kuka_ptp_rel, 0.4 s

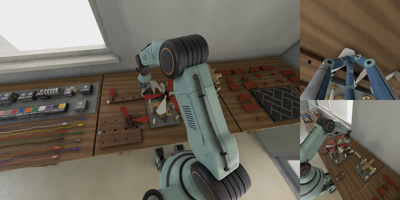R joints -16 41 81 -3 48 108, 540 167 40, 0 0 -100, 0 -100 0, 0, tips 0 -7 145, 7 4 147, -7 4 147. Torso joints 239. Base. Camera 41 200 671, 51 -7 -86, -15 -99 0

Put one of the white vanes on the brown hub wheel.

PTP_REL {A1 -1.76, A2 -4.41, A3 2.88, A4 -0.28, A5 1.62, A6 1.84}
